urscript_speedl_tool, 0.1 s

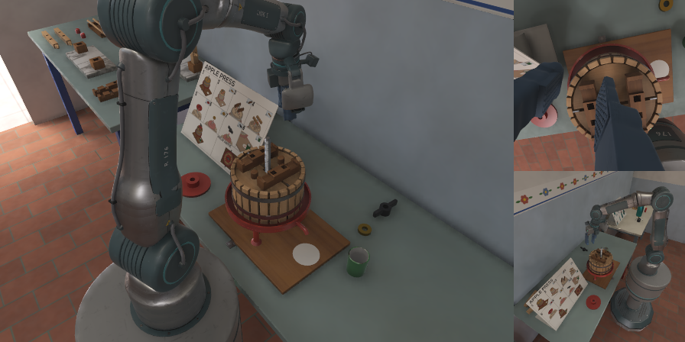R 73 548 841, 9 99 8, 18 6 -98, 38. Base. Camera 904, -1 66 75, 100 2 0

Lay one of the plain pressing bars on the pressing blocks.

speedl(in_tool([0.210, -0.108, 0.051, -0.10, -0.14, 1.06]), a=5)
rq_move(147)
set_base([0.000, 0.000, 0.00])
